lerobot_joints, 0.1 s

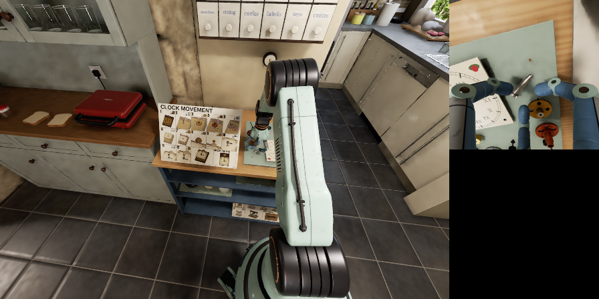R joints 42 44 91 8 40 -47, 392 -371 844, -1 1 -100, 100 0 -1, 38, tips 0 -27 133, 24 13 133, -23 13 133. Torso joints 281. Base. Camera 32 160 1529, 51 -42 -75, -64 -77 0
{"j1.pos": 41.7, "j2.pos": 44.4, "j3.pos": 90.6, "j4.pos": 8.0, "j5.pos": 40.2, "j6.pos": -47.4, "grip.pos": 27, "thumb_x.pos": 0.0, "thumb_y.pos": -27.3, "thumb_z.pos": 132.9, "index_x.pos": 23.6, "index_y.pos": 13.4, "index_z.pos": 132.7, "middle_x.pos": -23.1, "middle_y.pos": 13.3, "middle_z.pos": 132.5, "t1.pos": 281.0, "forward.pos": 0.0, "left.pos": 0.0, "turn_left.pos": 0.0}

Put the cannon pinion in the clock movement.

{"j1.pos": 41.7, "j2.pos": 44.7, "j3.pos": 90.4, "j4.pos": 8.0, "j5.pos": 40.1, "j6.pos": -45.7, "grip.pos": 27, "thumb_x.pos": 0.0, "thumb_y.pos": -27.3, "thumb_z.pos": 132.8, "index_x.pos": 23.8, "index_y.pos": 13.4, "index_z.pos": 132.6, "middle_x.pos": -23.1, "middle_y.pos": 13.1, "middle_z.pos": 132.9, "t1.pos": 281.0, "forward.pos": 0.0, "left.pos": 0.0, "turn_left.pos": 0.0}
